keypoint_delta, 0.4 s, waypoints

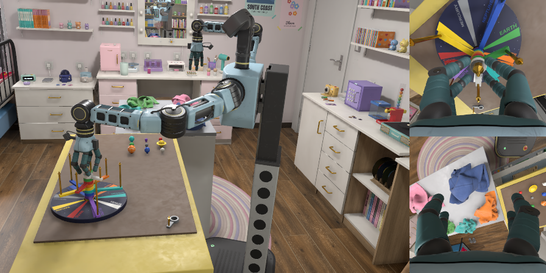R -28 394 2137, 0 100 0, -22 0 -98, 112, tips 19 -66 131, 19 66 131, -19 66 131, -19 -66 131. L -391 620 1232, -1 100 0, 35 0 94, 22, tips 19 19 131, 19 -20 131, -19 -19 131, -19 19 131. Base. Camera 766, 2 36 93, 100 -5 0

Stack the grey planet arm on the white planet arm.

R500500500500500500500500500 L556431482491500508511500494t500500500i500499500m500500500r500501500
